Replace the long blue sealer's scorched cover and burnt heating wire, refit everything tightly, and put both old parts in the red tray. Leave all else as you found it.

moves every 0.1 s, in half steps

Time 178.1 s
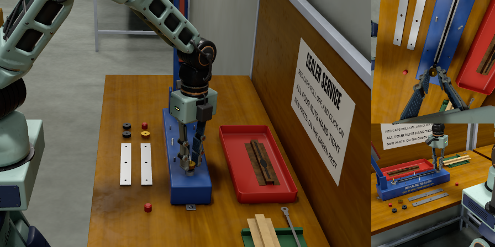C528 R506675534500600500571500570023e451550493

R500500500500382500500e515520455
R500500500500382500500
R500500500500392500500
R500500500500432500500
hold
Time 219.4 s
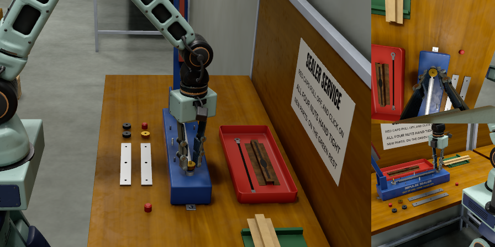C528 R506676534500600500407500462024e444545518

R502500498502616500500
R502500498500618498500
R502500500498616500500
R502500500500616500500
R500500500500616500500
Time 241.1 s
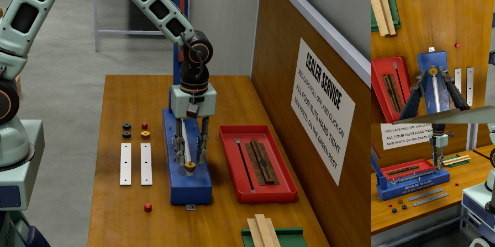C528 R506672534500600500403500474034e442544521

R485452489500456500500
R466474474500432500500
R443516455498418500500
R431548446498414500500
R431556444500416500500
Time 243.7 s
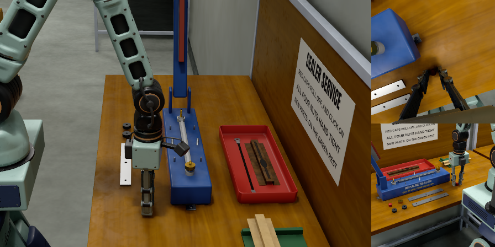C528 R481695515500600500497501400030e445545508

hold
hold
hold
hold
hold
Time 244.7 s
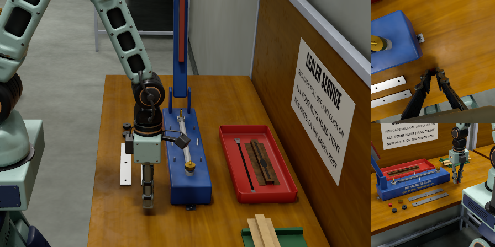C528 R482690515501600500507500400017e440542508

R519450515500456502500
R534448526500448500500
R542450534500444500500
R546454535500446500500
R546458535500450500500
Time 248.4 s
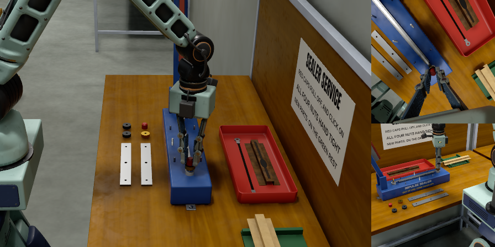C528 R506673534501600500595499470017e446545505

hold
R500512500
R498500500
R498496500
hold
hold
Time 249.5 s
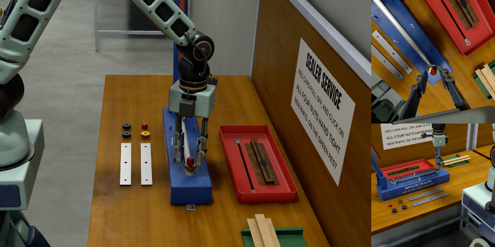C528 R506672534500600500595500470036e445545505

hold
R502490500
R500474500500498500500
R495470512500490500500
R484478533500478500500
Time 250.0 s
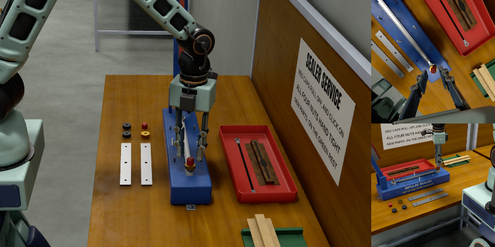C528 R505668535500600500596500473036e443543505

R473494558498468500500
R464508576498460500500
R461518584498458500500
R459520588500458500500
R459520590500458498500
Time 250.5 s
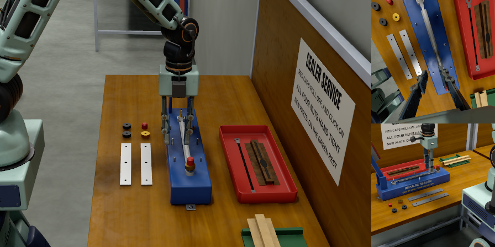C528 R496670555501600499600499509036e444544511

R457520591500456498500
R455520591500456500500
R459520590500458500500
R459520592498456500500
R459520590498456500500
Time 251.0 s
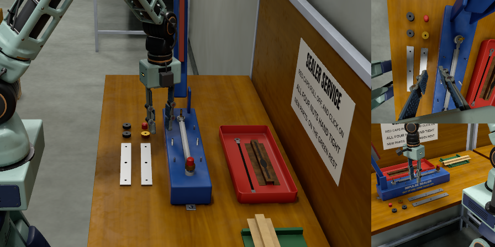C528 R484675580502600498587499548036e449549523

R459520586500460500500
R459518584500460500500
R466520576500462500500
R471528562500464500500
R480534541500470500500
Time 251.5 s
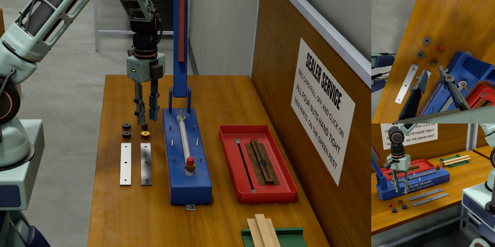C528 R474681601503600498564500577036e454557536

R491538521500476498500
R498532506500484498500
hold
hold
hold
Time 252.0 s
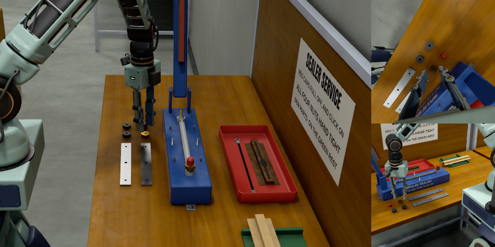C528 R473687603504600497554500584036e457560540

hold
R502512500
R502524500
R502526500
R500522500
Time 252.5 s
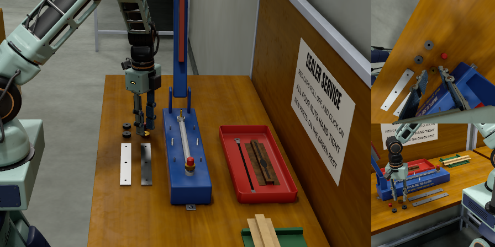C528 R473691603504600497554500584036e458562541

R500518500
R500516500
R500510500
hold
hold
R500500500500500500464
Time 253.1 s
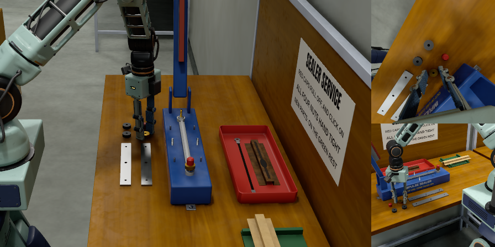C528 R473695603504600498554500584036e459564542

hold
hold
hold
hold
hold
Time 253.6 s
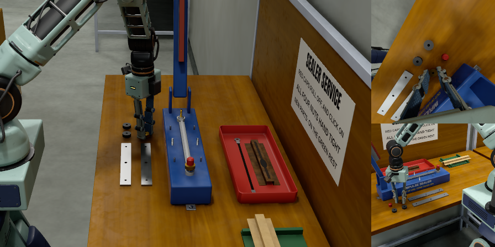C528 R473695603504600498554500584025e459564542

R500498500500498500500
R500488500500492502500
R502474500502484502500
R508464498502472502500
R512456493502460502500
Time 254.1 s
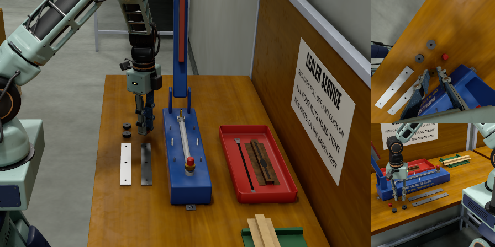C528 R474690603503600499543500590024e459562538

R518446491502450502500
R522438491502442502500
R525434491502438502500
R527432488502434502500e511494445
R525438489502436500500e513498451
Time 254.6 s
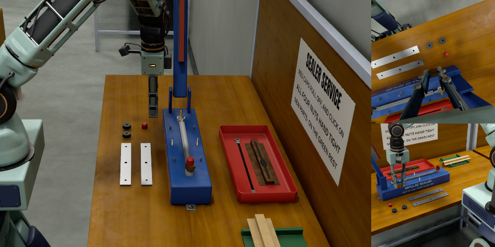C528 R480673601501600503490497599024e461558525

R530444492502438500500
R536458500502444500500
R544474503502450500500
R545494507502462500500
R541510512502474500500
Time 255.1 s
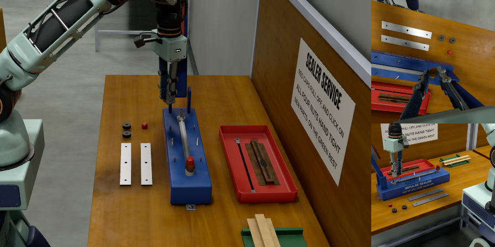C528 R490663600499600505444495583024e466562518

R537516512502482498500
R531518510502486498500
R525516509502490498500
R523516509500492498500
R514516505500494500500
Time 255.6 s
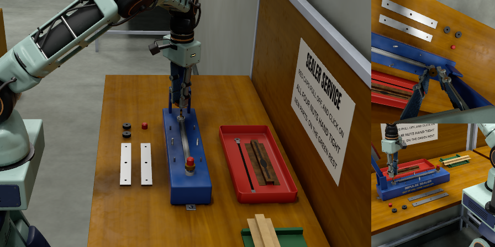C528 R498668603500600506434495575024e472569520

R506514504
hold
hold
R500500500
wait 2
R500500498
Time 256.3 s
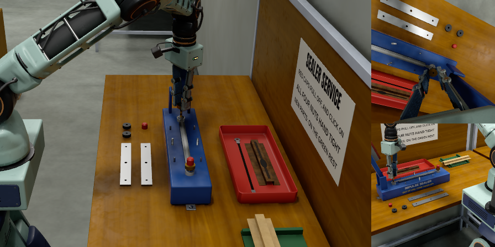C528 R499669604499600506433495574024e473570521

R502502498
R502504498
R500506500
R500508500
R500508500
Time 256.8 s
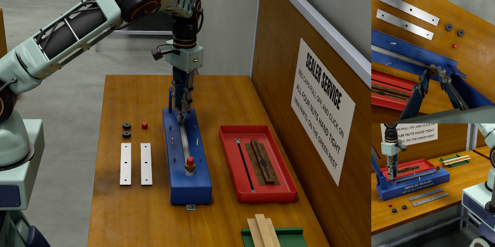C528 R500671603499600506433495574024e473571521

hold
hold
hold
R500508500
R500516500
R500518500
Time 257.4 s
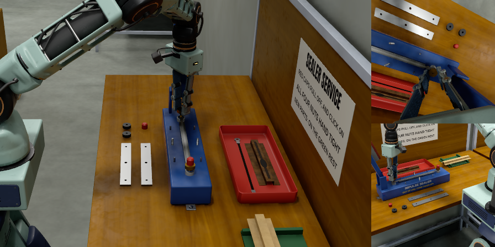C528 R500674603499600506433495574024e474572521

R500516500500502500500
R500510500500518500500
R500502500500540502500
R500500500500570504500
R500500500500598506500
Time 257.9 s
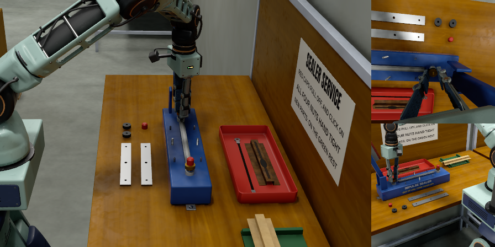C528 R499675604500600506467494594024e472570523

R500500500500610508500
R500500500502612508500
R500500500502612506500
R500500500500612506500
R500500500500610508500
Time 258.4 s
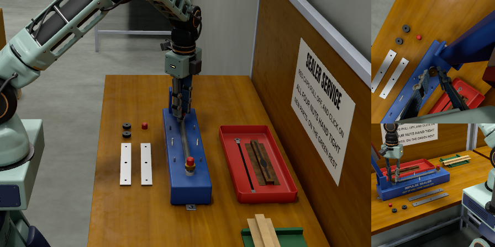C528 R499676603500600507566495575024e465564529

R500500500498612508500
R500500500498610508500e479490523
R500500500498610506500
R500500500498610508500
R500500500500612508500
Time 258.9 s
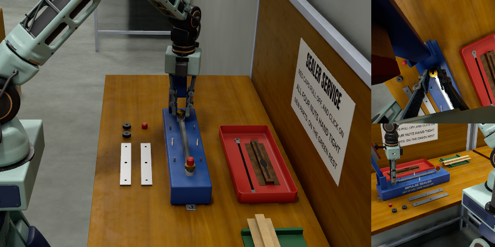C528 R499676603500600506598501481024e459560536

R500498500500612508500
R500498500501612510500
R500498500501612510500
R500498500502610508500
R500498500502610506500
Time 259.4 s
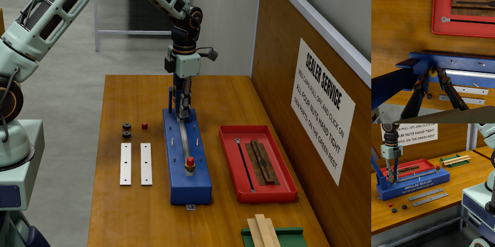C528 R499676603499600506532506406024e452558542

R500498500500612506500
R500498500500612508500
R500498500500602508500
R500498500500566504500
hold
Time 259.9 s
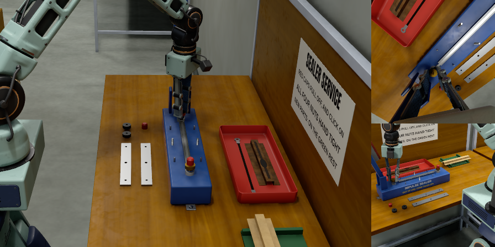C528 R499676603499600506453505412023e447557548

hold
hold
R500498500500482498510
R500498500502458496500
R500498500502428494500
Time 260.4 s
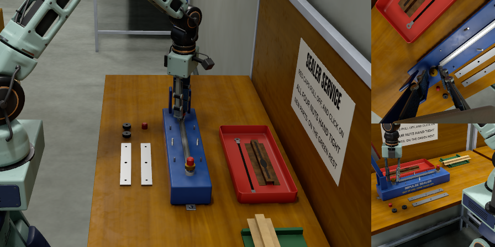C528 R499676603500600507473507404033e448557547

R500500498500404494500
R500502500500392494500
R500502500500390492500
R500500500500388492500
R500500500500388494500e528508472
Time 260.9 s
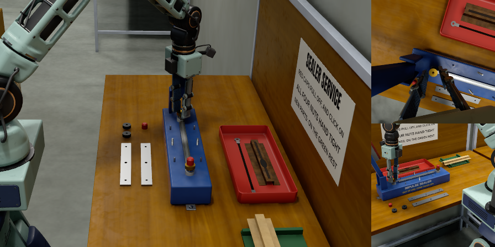C528 R499675603500600507569505427033e453558541

R502500500500388494500
R500500498500390492500
R498500500500392492500
R498500500500390494500
R502502500500390494500
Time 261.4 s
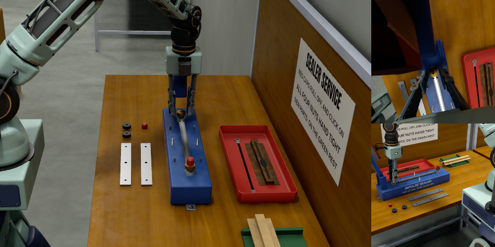C528 R499675603499600506597499523033e460561534

R502500500500388494500
R500500500500388494500
R500500500502390492500e526518470
R500502498502390492500
R500500500500390494500
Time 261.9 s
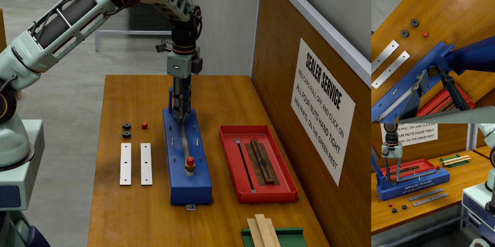C528 R500675603500600507529494596033e467565527

R500500502500390494500
R500500500500388494500
R498502498500390494500
R500502500502396494500
R500500500502436496500
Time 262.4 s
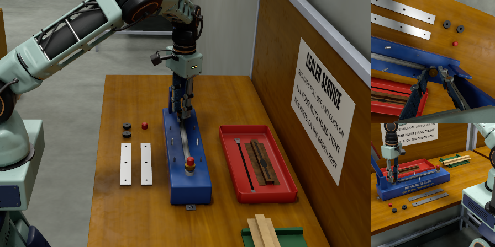C528 R500675603499600507436494576033e473572522

R500500500500478498500
hold
hold
R500500500500520502467
R500500500500542502500
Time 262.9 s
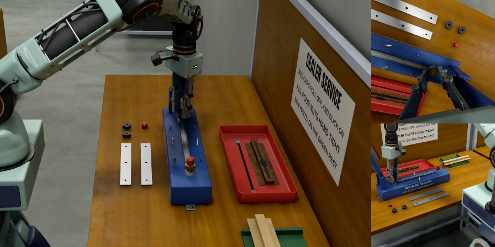C528 R500675604499600506441494580027e474572522

R500500500500572504500
R500500500500598506500
R500500500500608508500
R500500500500610508500e481482517
R500500500500612508500
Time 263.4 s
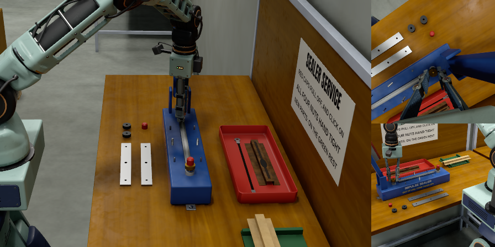C528 R499676603499600506530494595025e468567526

R500500500500612506500
R500500500500610506500
R500500500500612508500
R500500500498612508500
R500500500498610508500
